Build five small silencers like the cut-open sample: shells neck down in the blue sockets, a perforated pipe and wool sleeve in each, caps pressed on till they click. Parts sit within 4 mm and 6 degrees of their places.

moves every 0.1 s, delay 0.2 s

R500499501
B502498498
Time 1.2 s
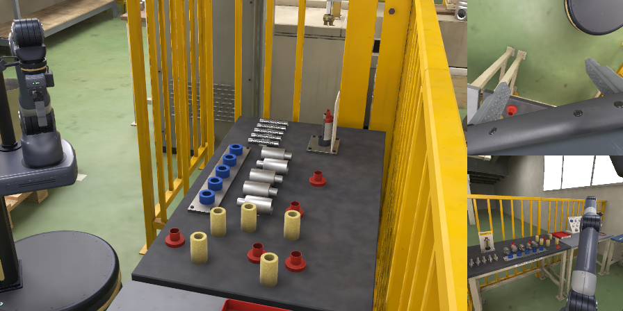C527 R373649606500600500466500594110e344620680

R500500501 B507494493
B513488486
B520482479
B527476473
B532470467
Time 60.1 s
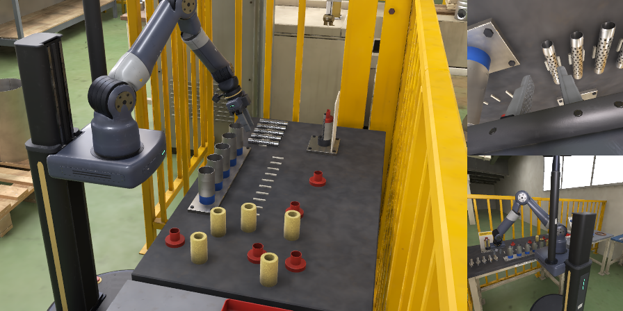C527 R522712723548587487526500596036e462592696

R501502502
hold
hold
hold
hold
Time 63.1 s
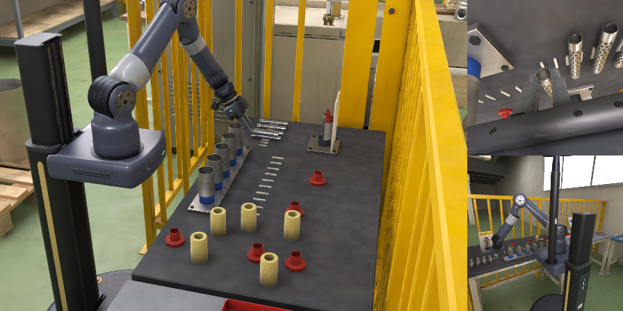C527 R522708721552584486526500597018e460589694

R488461465503498515500
R487465460503498517500
R485469458503497517500
R484473456503497518500
R484475455504497519500
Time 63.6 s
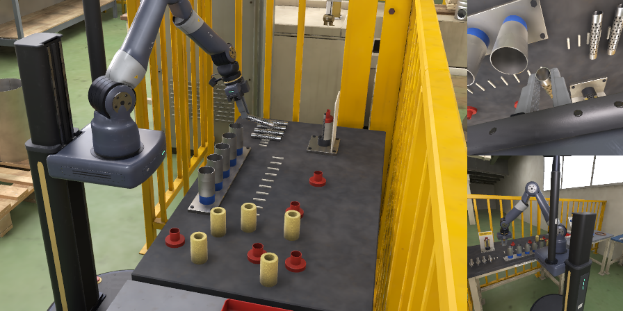C527 R516688703528596494521500598018e453571671

R484477455504497519500
R483478455503497519500
R483480455502497519500
R484481455502497519500
R484482454502497519500
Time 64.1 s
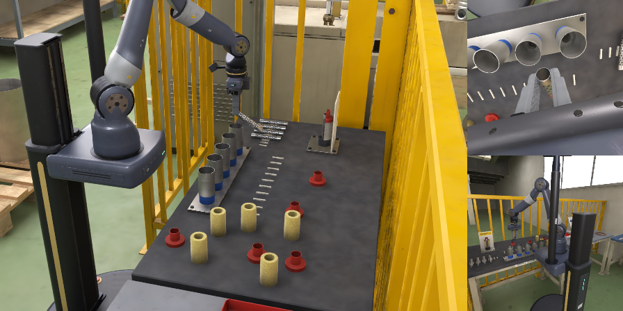C527 R507676679495600501516499599018e448565655

R484483454501497519500
R484484453501497519500
R483485453501497519500
R483485453501497520500
R484485452501496520500
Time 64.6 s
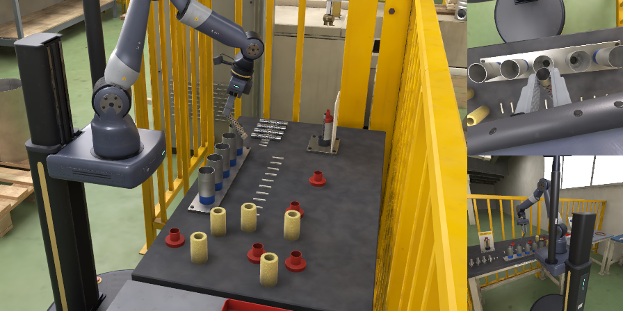C527 R498667655462592505510499599018e451565646

R485488453500496519500
R484490453500497519500
R484493453500497520500
R485497454500496519500
R487506460499497517500
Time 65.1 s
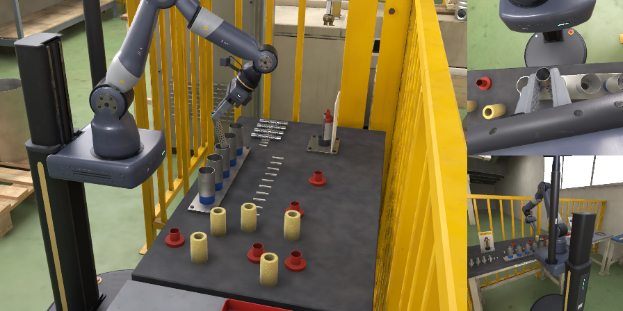C527 R489661631432573504505499600018e461570637

R489514467499497514500
R493517479499498509500
R497515491
R499509498
hold
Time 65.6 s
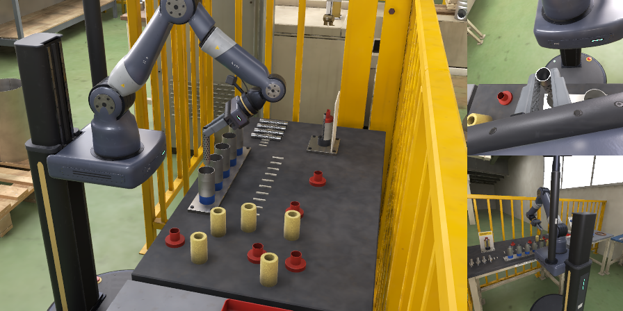C527 R485667617418558501501500600018e471578630

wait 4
R498499500
hold
hold
R499500500
hold
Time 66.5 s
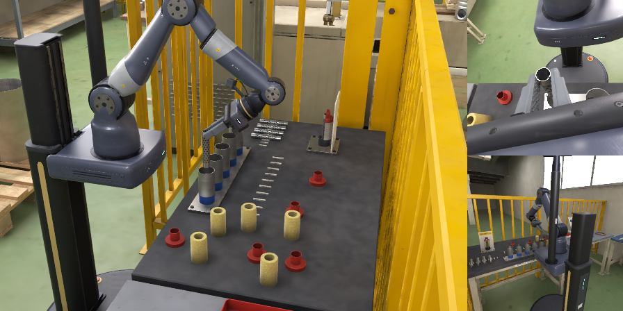C527 R485668617419558501501500600018e471578630

R499501500
R499505500
R499512500
R499523500
R499533500
R499536500
R499534500
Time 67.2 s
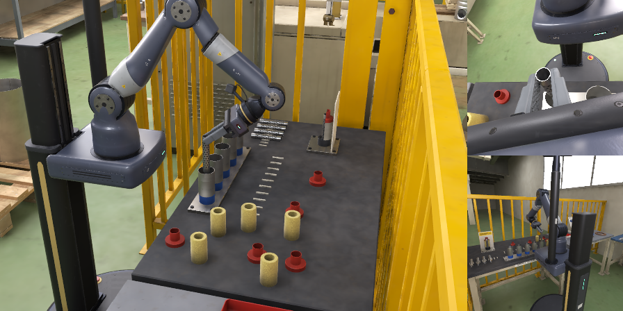C527 R485676617418558501501500600018e476583629

R499525500
R499516499
R499511499
R499510500
R499510500
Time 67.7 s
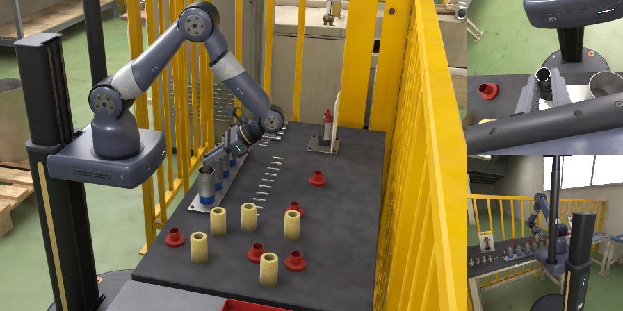C527 R485690617418558501501500600018e483589627

R499510500
R499506500
hold
hold
R499499499500500500510
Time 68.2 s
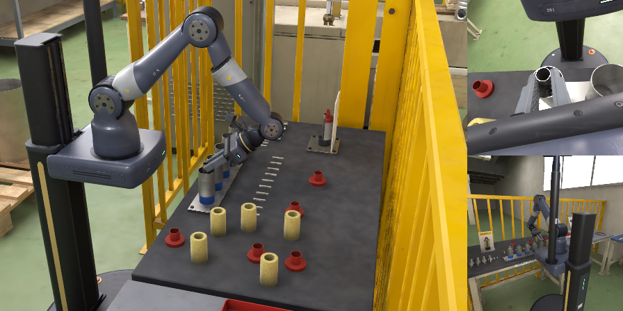C527 R485695617418558501501500600018e485592627

R499499499500500500507
hold
R499500500
R499499500
R499493500
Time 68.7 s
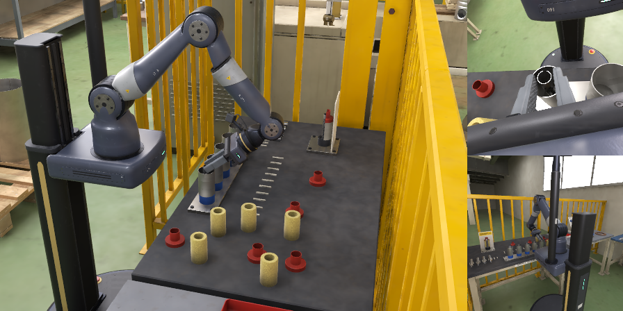C527 R485694617418558501501500600025e485592627

R499486501
R500481505501500498500
R502480512501501495511
R507485527500502490500
R512493541499503485500
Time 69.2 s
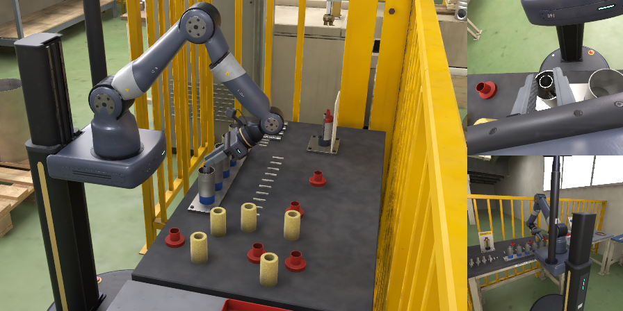C527 R485688618420560501501499600025e480586629

R515498549499503482500
R515502551500503481500
R516503552500503481500
R517503552499504480500
R517503553499504480500
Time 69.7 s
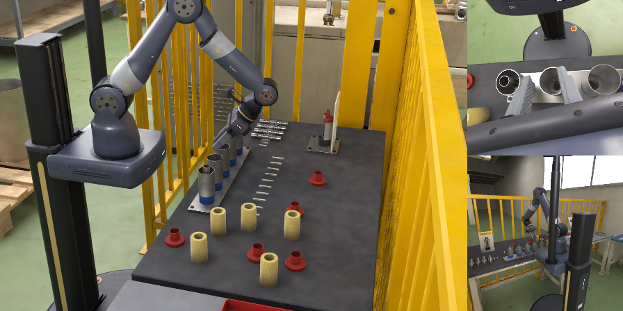C527 R493686642441580503505500600036e470576642

R516502552499504480500
R517502553499504480500
R518501552499503480500
R518501552499503480500
R518501552498504480500
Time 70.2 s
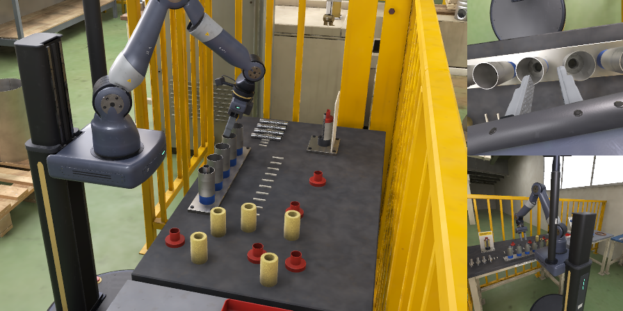C527 R502688670473596503512501599036e460571655

R518501551498504480500
R518500551498503480500
R517500550497503480500
R518499552497503480500
R518499552497503480500
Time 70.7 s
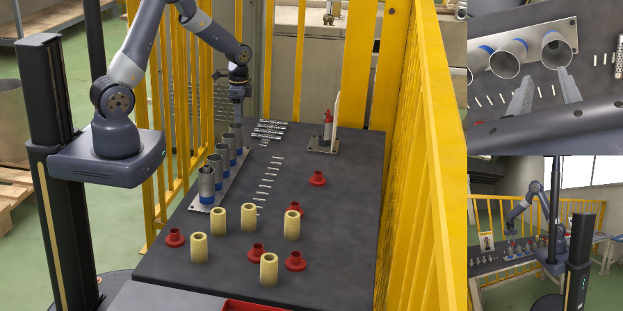C527 R513688698509600498518501598036e455571669

R517500550497503481500
R517505549496503481500
R516512546496503482500
R513527538497502484500
R509540527498502488500
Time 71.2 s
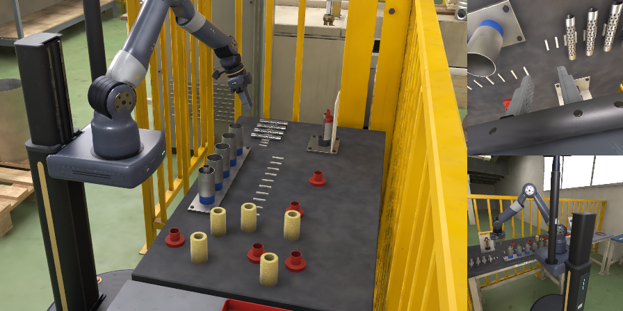C527 R522690725542590489524501597036e456582688

R506546516499501493500
R503545508499500496500
R501535501
R500522500
R500509499
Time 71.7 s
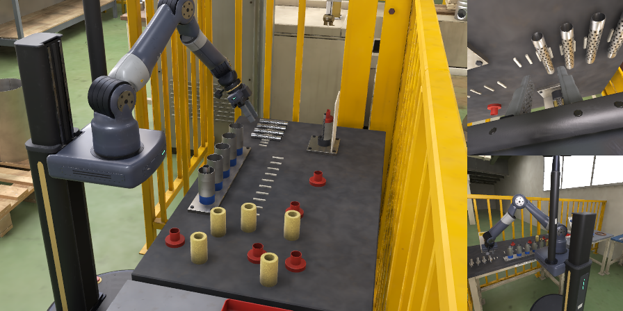C527 R526711737555582484526501596036e461599703

hold
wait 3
R500499499
R500499498
hold
R500499499
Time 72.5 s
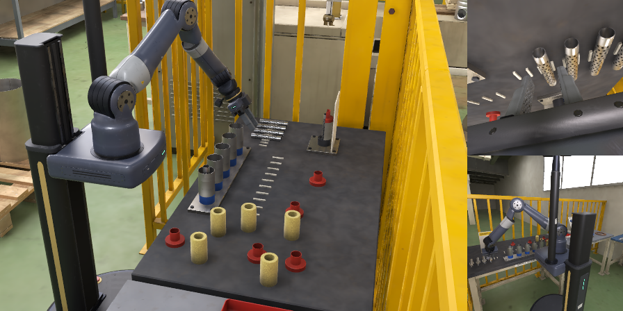C527 R527715737555582485526500597036e462601704

hold
hold
R500508499
R500516499
R499520499
R499518499
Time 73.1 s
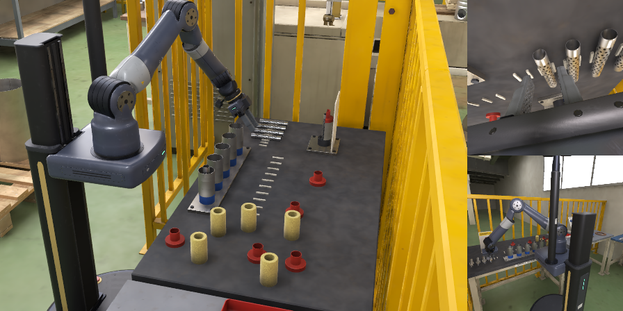C527 R527718737555582485526500596036e463603705

R500513499
R501506499501500500464
hold
R498500499
hold
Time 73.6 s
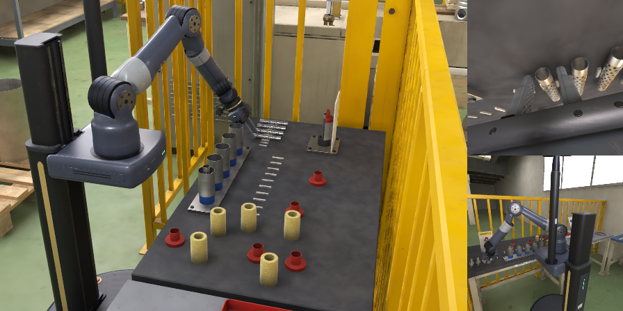C527 R527724736555582485526500596026e464607706

hold
hold
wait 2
R500492499
R499484498
R497471493501501502500
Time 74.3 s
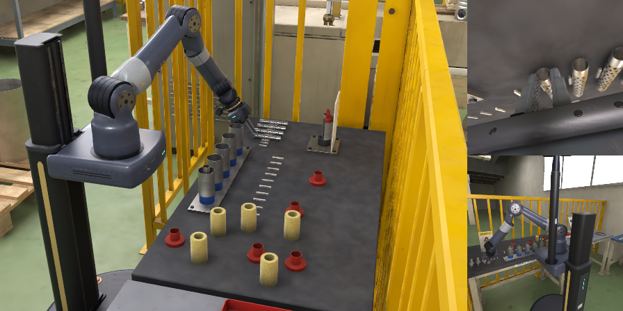C527 R527723737555582485526500596018e464607706

R495461487501502506500
R492457477502502510500
R489458468504502513500
R487461462505503516500
R486465458505503518500
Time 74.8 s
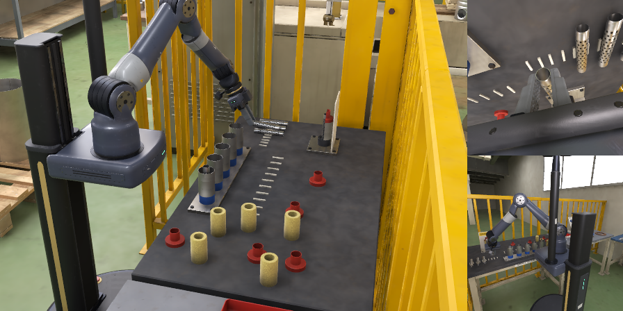C527 R523704727544589487529499596018e460588693

R485468457505503519500
R484471457506503519500
R484473456506504519500
R484475456506504518500
R484476456506503519500
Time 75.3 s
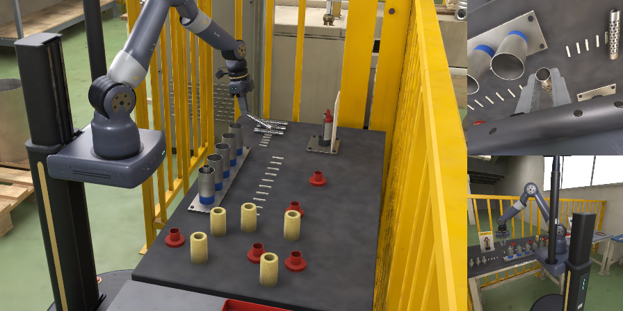C527 R515688705512599496535499594018e457573671

R483477457507503519500
R484477457507503519500
R484478456507503518500
R484479456507503518500
R484479456507503518500
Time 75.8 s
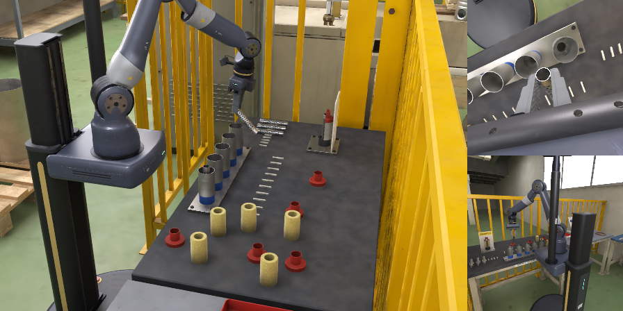C527 R506675682479597510540499592018e455568655

R485480456508503519500
R485481457508503519500
R485483456508503518500
R485484456508503518500
R485488457508503518500
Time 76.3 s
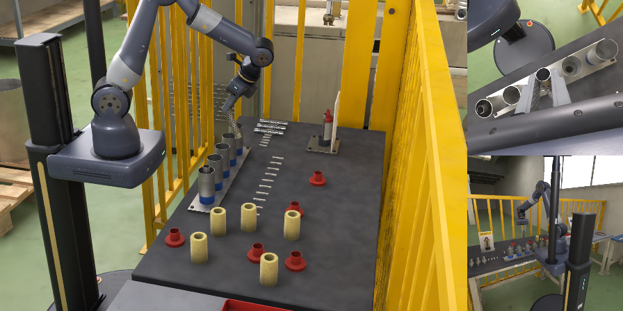C527 R498665660450583526546499589018e458568643

R486493459508503517500
R487503463508502515500
R490511470507502513500
R493515481504501508500
R496514491501500503500
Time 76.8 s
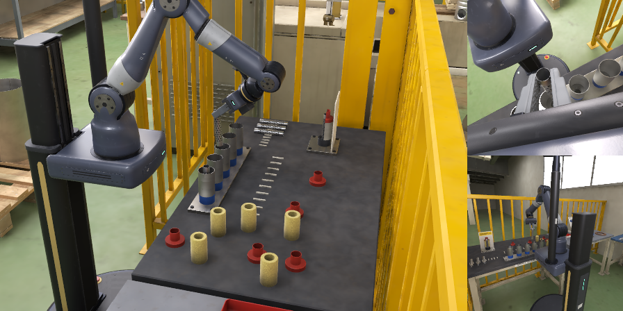C527 R491664640431560541551499586018e468575630

R498509498
R499503500
hold
hold
hold
hold
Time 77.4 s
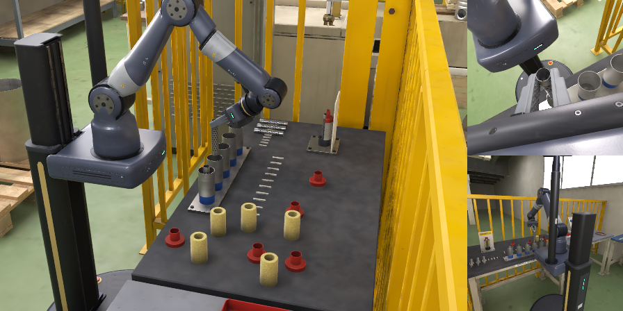C527 R491668638430558541551500586018e471578628

R498500500
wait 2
R499499500
hold
R499500500
R499505500
R499512500
R499523500
R500533500
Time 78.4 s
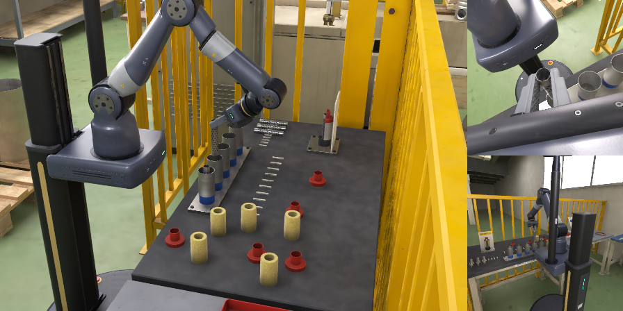C527 R490670638430558541551500586018e472579628

R500537500
R499534500500500500500
R499524499
R499516499
R499511500
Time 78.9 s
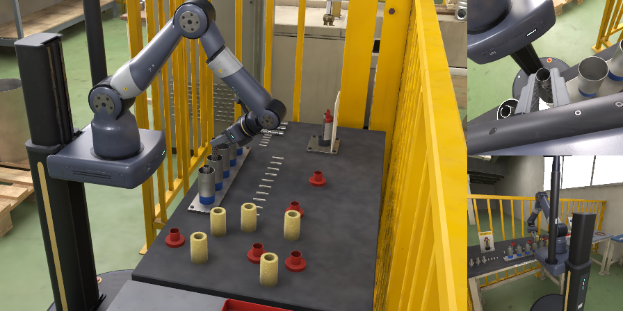C527 R490687638429557542551500586018e481588626

R499510500
R499510500
R499510499
R499506500
R499502500
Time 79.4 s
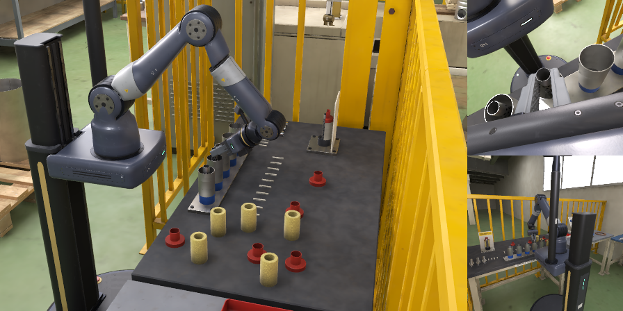C527 R491693638429557542551500586018e484592625

hold
hold
R499499500500500500510
R499499500500500500507
hold
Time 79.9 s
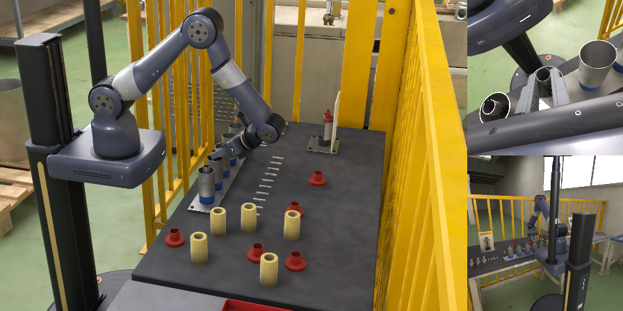C527 R491694638430558542551500586024e484592625

hold
R499496499
R499490500
R500481505499500498500
R503471513498499495500
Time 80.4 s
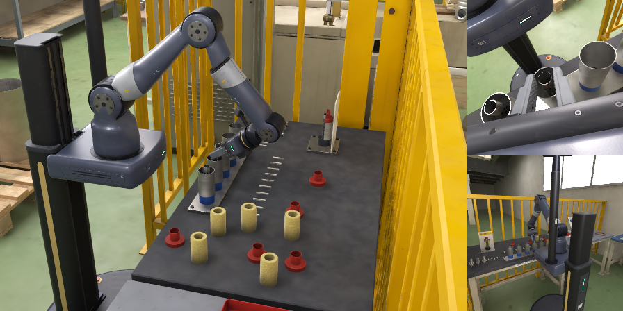C527 R491693638430558542551500586025e483591625

R506470524495498491511
R510478536493498487500
R513487544492498485500
R514494546492497484500
R514500545492497483500
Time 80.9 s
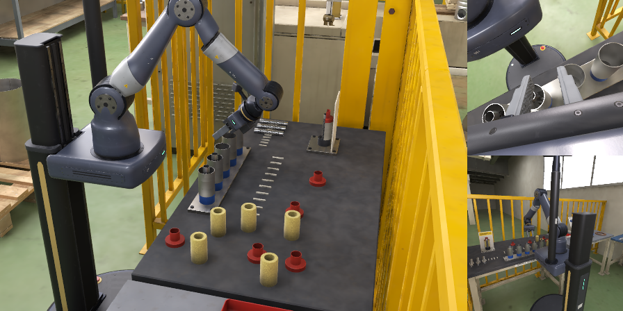C527 R495681653441574532548500588036e471577638

R515503546492497482500
R515506546492497482500
R515508546492497482500
R515509545493497483500
R516509546493497482500
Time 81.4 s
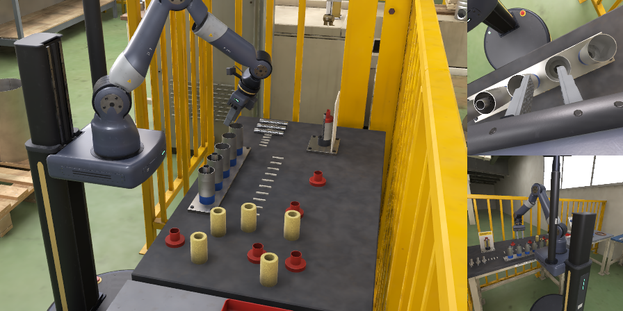C527 R504683678465593516542500591036e463572654

R516510544493497482500
R516511545493497482500
R516512546494497482500
R516512545494497482500
R516512545494497481500
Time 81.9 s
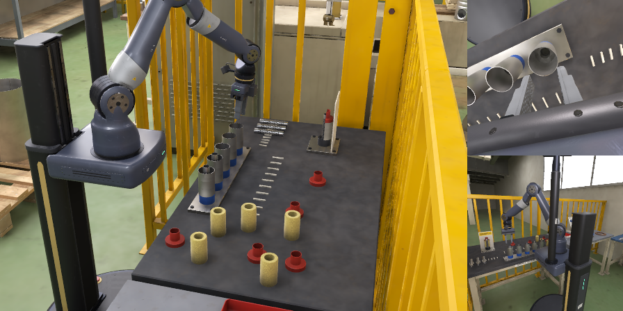C527 R513689703496600501537500593036e460575669

R516513545494497481500
R516515546494497482500
R516517546495497482500
R516520545495497481500
R516523543495497481500
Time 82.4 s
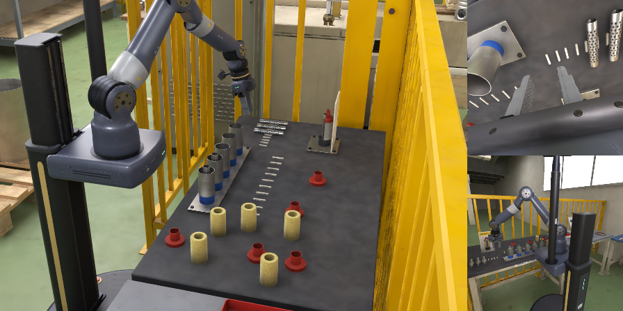C527 R522696728530595490531500595036e460585689

R515528539495497484500
R512532532496498487500
R508530521498499490500
R504522508
R502513501500499498500
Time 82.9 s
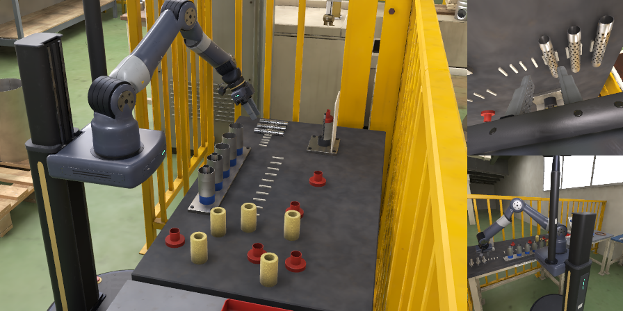C527 R529711748554583485527500596036e461604707

R501505499
hold
hold
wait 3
R501499498
hold
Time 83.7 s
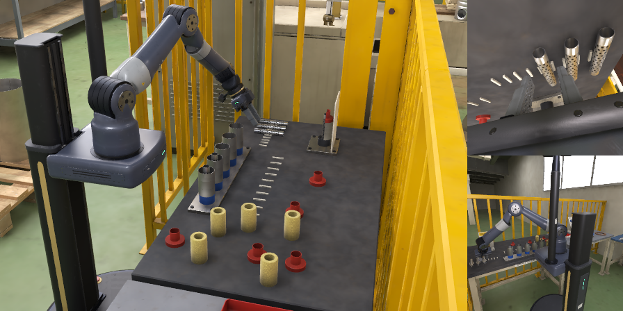C527 R530715748555582485527500596036e462607708

hold
hold
R499507499
R499516499
R499520499
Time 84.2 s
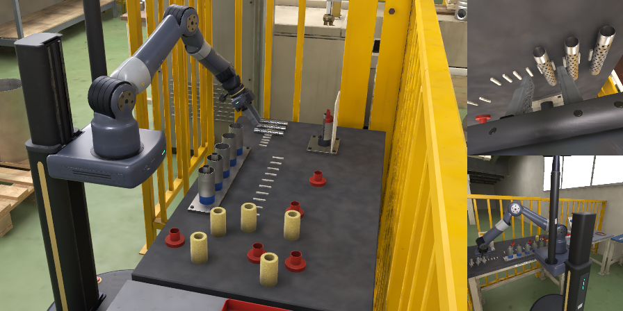C527 R530715748555582485527499596036e462608708

R500519499499500499500
R500512499
R500506500500500500464
hold
R499500499
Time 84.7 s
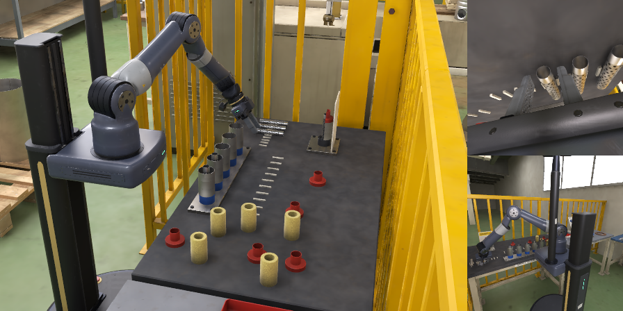C527 R530724748556582484527500596036e464614711

hold
hold
hold
R499493499
R499486497501500501500
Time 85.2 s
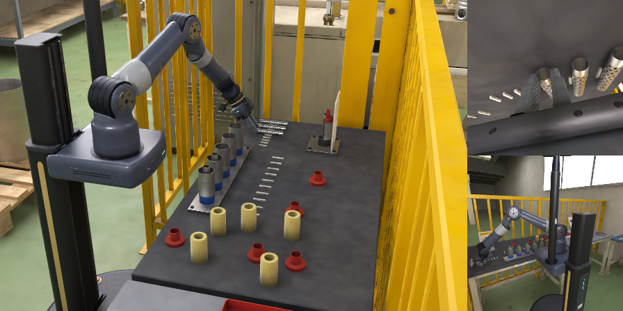C527 R530724748556582484527500596018e464614711

R496477488502501505500
R492471478503502510500
R489467469504503514500
R487468463504503517500
R486469461505503518500
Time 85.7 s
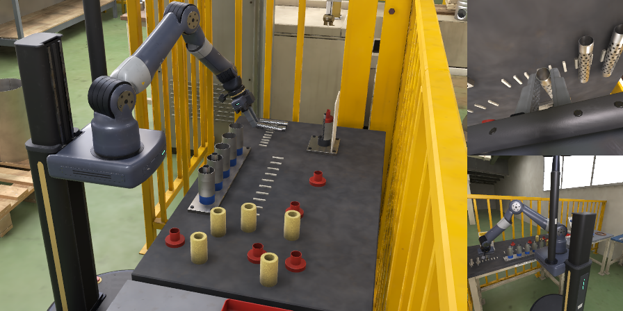C527 R527712740544589487529499596018e463600702

R485471462505503518500
R485472462506503519500
R486472461506504519500
R486472461506504518500
R485473462506503518500
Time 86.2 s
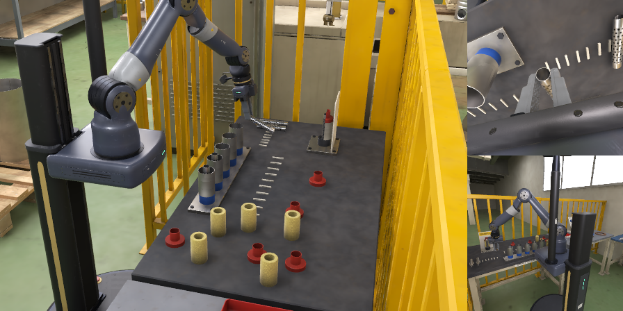C527 R519697720512599496535499594018e463582682

R485473462506503518500
R485473462507503518500
R485473462507503518500
R486473462507503518500
R486474462507503518500
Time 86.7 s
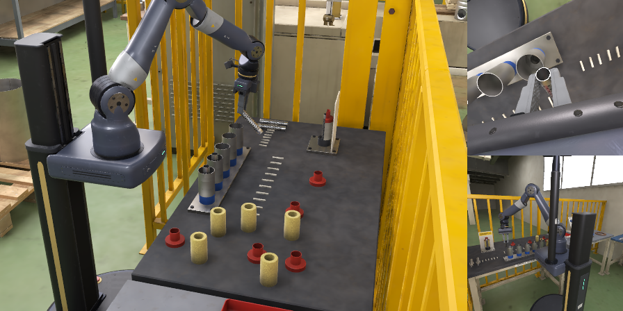C527 R511683700481598509540499592018e462574665

R486475462507503517500
R486476462508503517500
R486476462508503517500
R486478462508502517500
R487480463508502517500
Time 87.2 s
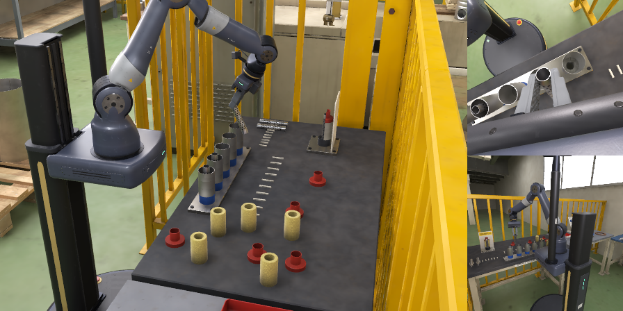C527 R504669680453585525546499589018e463572652

R487484463508503517500
R487489464508503517500
R489499469507502514500
R492508476506501510500
R495513486503501506500
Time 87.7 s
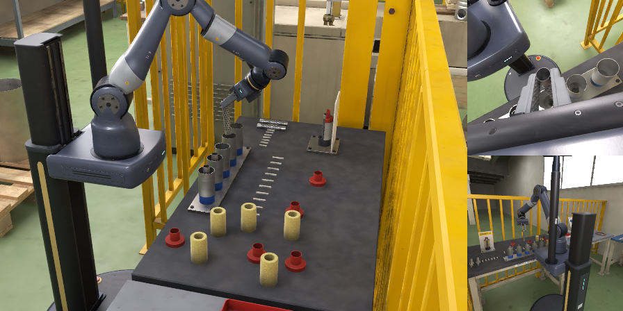C527 R497663662433563539550500586018e469576641

R497513493501500503500
R498508498500500501500
hold
hold
hold
